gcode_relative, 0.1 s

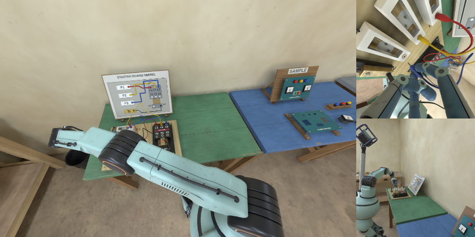R 424 371 109, 4 -71 -70, 4 -70 71, 18, tips 0 28 100, 11 1 144, -11 2 143. Base. Head -20 53. Camera 42 184 718, 56 -20 -80, -34 -94 0

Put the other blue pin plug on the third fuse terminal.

G91 G1 X-0.6 Y-1.6 Z-6.4 A-0.8 B0.1 C0.0 S2.9
